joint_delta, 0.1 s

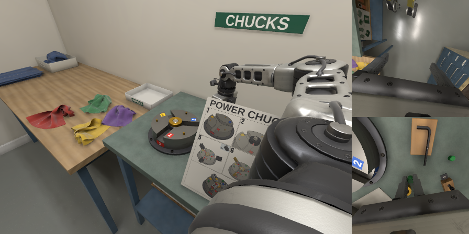R joints 90 94 -106 69 -84 75 -12, 292 -662 935, 0 -1 -100, -24 -97 1, 15. L joints 154 38 -118 95 138 -103 50, 357 188 1308, 0 0 -100, 0 100 0, 110. Torso joints 469. Base. Head -53 36. Camera 93 -70 1358, 49 -65 -58, -79 -61 0

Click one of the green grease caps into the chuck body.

R508452535535475538577485 B500500500 E500500
